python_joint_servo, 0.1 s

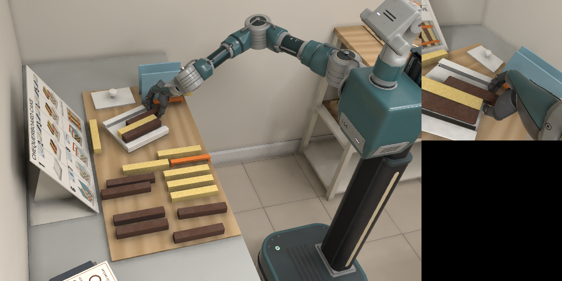R joints 82 64 -96 91 45 -73 115, 609 -414 53, 25 8 -96, 33 -94 0, 40, tips 14 19 124, 24 74 126, 6 74 125, -10 41 62, -22 40 55. Torso joints 637. Base. Camera 907 832 1128, -29 -67 -68, -95 31 10
arm.servo_j([1.434, 1.117, -1.676, 1.596, 0.780, -1.281, 2.009])
arm.gripper.move(0.040)
arm.move_thumb(0.014, 0.019, 0.124)
arm.move_index(0.024, 0.074, 0.126)
arm.move_middle(0.006, 0.074, 0.125)
arm.move_ring(-0.010, 0.041, 0.062)
arm.move_little(-0.022, 0.040, 0.055)
torso.move(0.637)
base.move(0.000, 0.000, 0.000)

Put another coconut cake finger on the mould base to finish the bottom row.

arm.move_thumb(0.015, 0.019, 0.124)
arm.move_middle(0.006, 0.073, 0.125)
arm.move_ring(-0.010, 0.041, 0.065)
arm.move_little(-0.021, 0.039, 0.059)
